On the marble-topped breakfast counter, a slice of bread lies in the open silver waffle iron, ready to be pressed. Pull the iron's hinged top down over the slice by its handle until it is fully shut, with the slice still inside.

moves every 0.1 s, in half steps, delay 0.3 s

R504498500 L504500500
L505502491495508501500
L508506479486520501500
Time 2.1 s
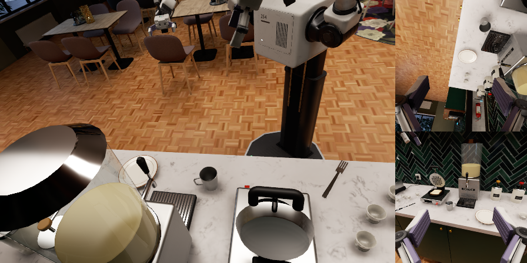C542 R444591520505507400400498495096e488551626 L514563404458590510493508401096e603513443

L512512456470542499500
L516520433455566497500
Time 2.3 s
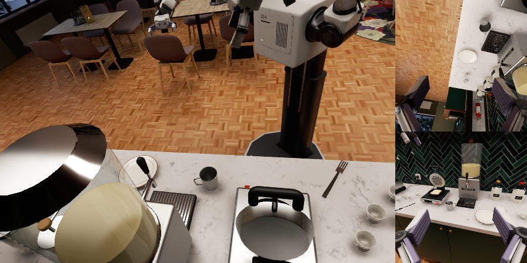C542 R444591520505507400400498495096e488551626 L514563404458590510493508401096e603513443

L518524418447580495500
L517528415447584492500
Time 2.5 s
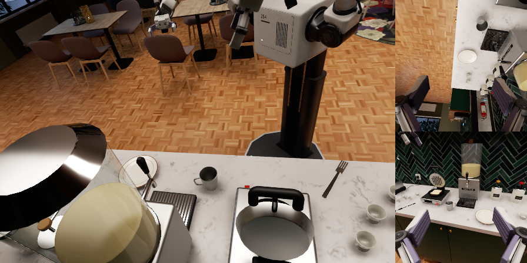C542 R444591520505507400400498495096e488551626 L515564401459591508483501401096e603514442

L519528416446586489500
L518526418448586486500
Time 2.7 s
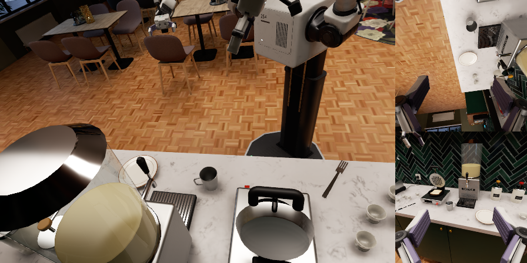C542 R444591520505507400400498495096e488551626 L516567394461592503458485411096e602515439

L518526418448586481500
L516526417449586480500
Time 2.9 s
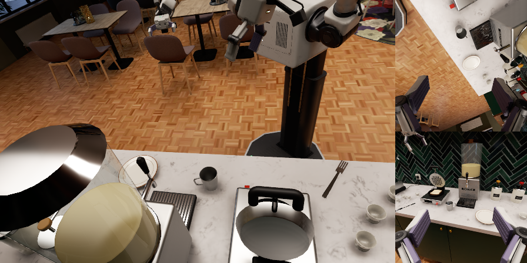C542 R444591520505507400400498495096e488551626 L517570385464593497433472432096e602517434

L516528417451586476500
L517530415453586473500
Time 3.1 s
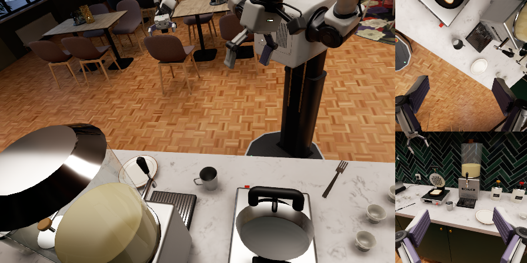C542 R444591520505507400400498495096e488551626 L519572376467594491414466461096e601519430

L517530415455586469500
L516530417456586468500
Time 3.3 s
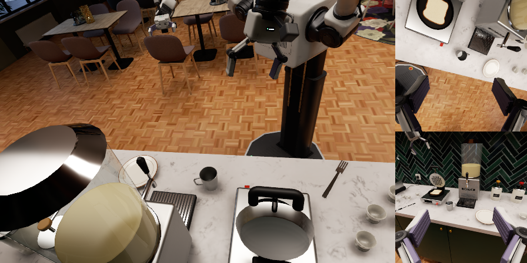C542 R444591520505507400400498495096e488551626 L520575368470594484405469496096e599521426

L513530418457586463500
L513530418459586460500
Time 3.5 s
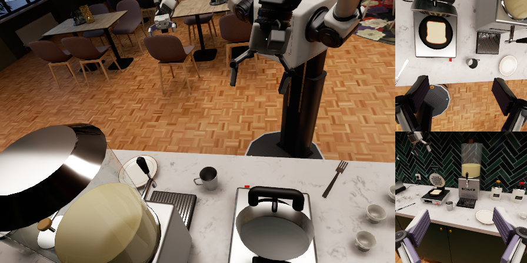C542 R444591520505507400400498495096e488551626 L522578359473594478407480529096e598523422

L512532419462584457500
L511534418463584456500
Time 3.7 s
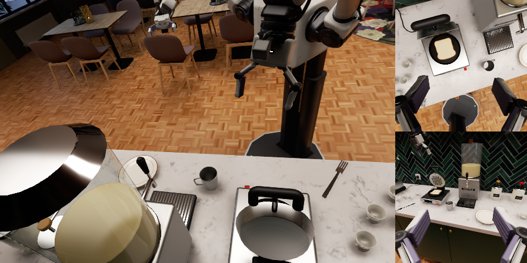C542 R444591520505507400400498495096e488551626 L523582350476593472419497559096e596526419

L508536423466580455500
L506536430469576454500
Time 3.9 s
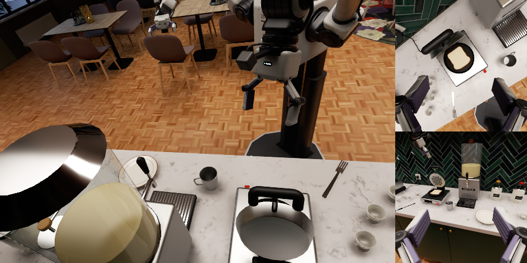C542 R444591520505507400400498495096e488551626 L524585342480592466442517580096e594530415

L504532445475560460500
L501522463481542473500
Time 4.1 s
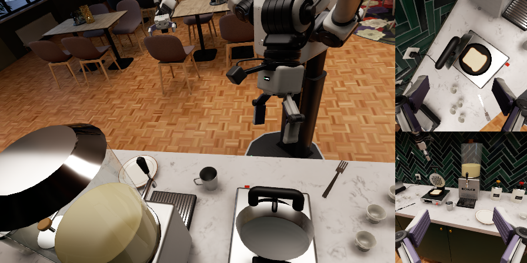C542 R444591520505507400400498495096e488551626 L525589333484590460472534590096e591534411

L501512482490522485500
hold
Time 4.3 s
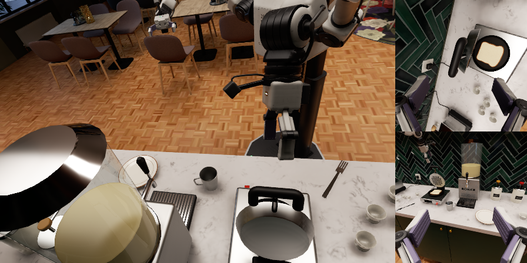C542 R444591519505507400400498495096e488551626 L525592326487588455502545589096e588537408

L502498501498502499500
L502498501
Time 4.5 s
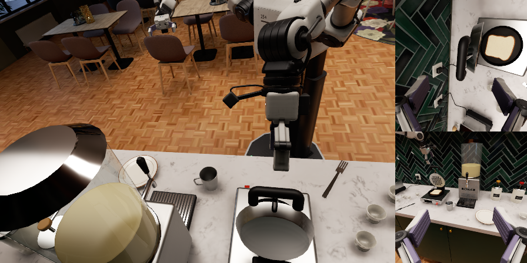C542 R444591519505507400400498495096e488551626 L524595323489587452517549585096e586540407

R502498501
hold
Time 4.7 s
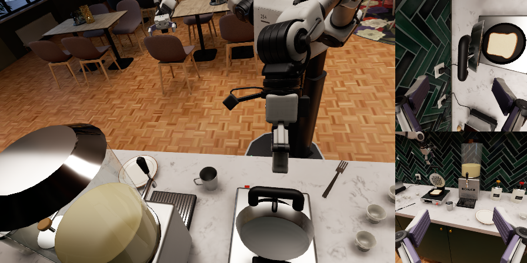C542 R444591519505507400400498495096e488551627 L525595323489587452519549585096e585541406

hold
L503498502
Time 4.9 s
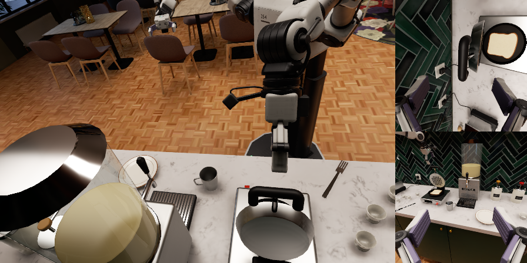C542 R444591520505507400400498495096e488551627 L524595323489587451519550585096e585541406

L507498504
hold
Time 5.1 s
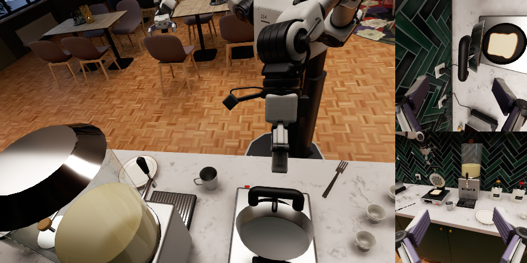C542 R444591519505507400400498495096e488551626 L524595322489587451519550585096e585541406

hold
hold
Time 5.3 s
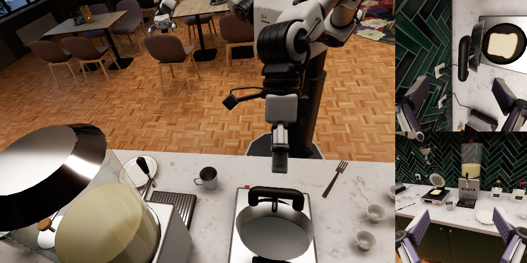C542 R444591519505507400400498495096e488551626 L524595322489587451519550585096e585541406

L500510496
L499524490
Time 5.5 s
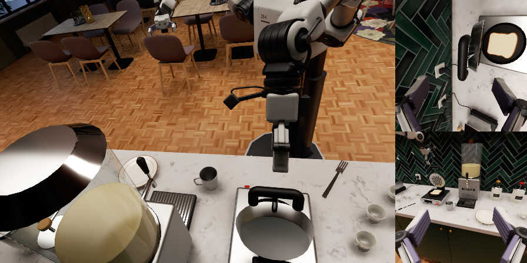C542 R444591519505507400400498495096e488551626 L525595323489587451519550585096e586540406

L497540482
L495550476
L495554474
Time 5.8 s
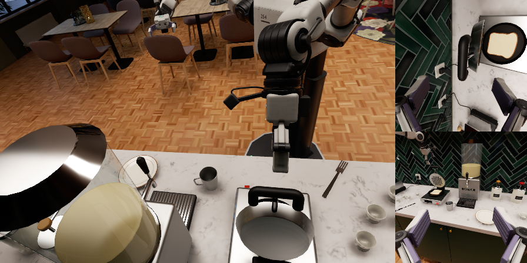C542 R444591519505507400400498495096e488551626 L525595322489587451519550585096e585541406

L495550476500500500460
L497534482499500502460
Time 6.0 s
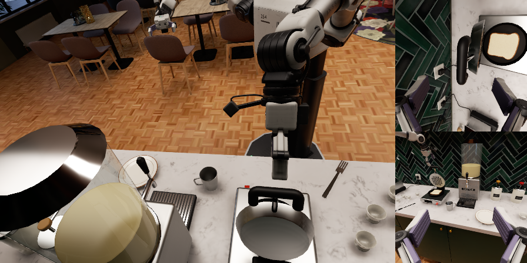C542 R444591520505507400400498495096e488551626 L524600321489587452519550585096e584543404

L501520491499500502460
L504508498499500502466
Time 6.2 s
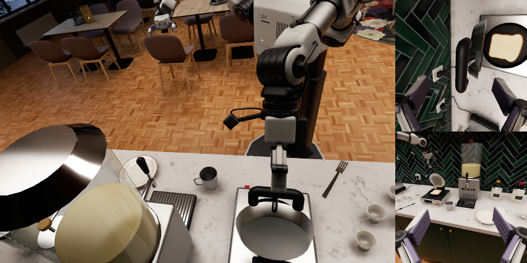C542 R444591519505507400400498495096e488551626 L523605318489587452519549585096e582547402

L503500502
hold
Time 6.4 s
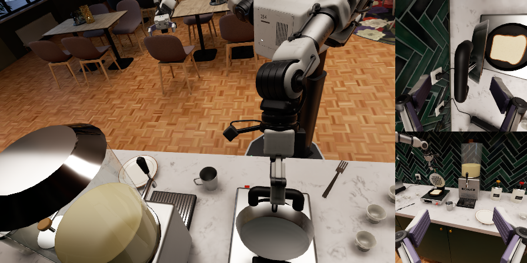C542 R444591519505507400400498495096e488551626 L522610315489587452519549585082e580550401

L502498501500500500467
hold
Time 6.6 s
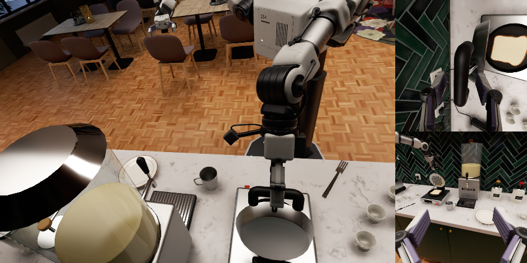C542 R444591519505507400400498495096e488551626 L522611315489587452519550585048e580551400

hold
hold
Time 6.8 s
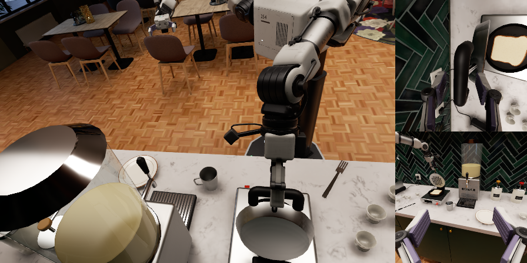C542 R444591519505507400400498495096e488551626 L523611315488587451519550585049e580551400

L504498505
L505502515496500500493
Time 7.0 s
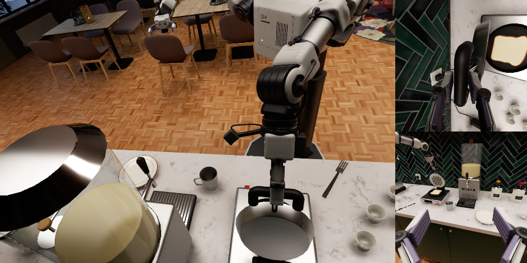C542 R444591519505507400400498495096e488551626 L522611315489587452519550585021e580551400

L511506529493498500500
L515514553489498503500
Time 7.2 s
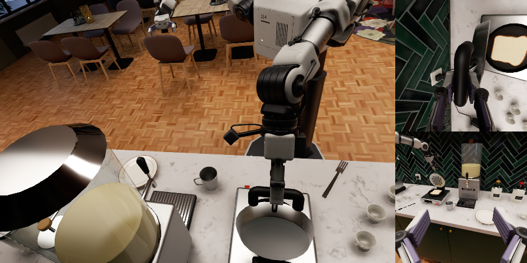C542 R444591519505507400400498495096e488551626 L522611315489587452519550585021e580551400

L519522571485500503500
L522534585481500505500
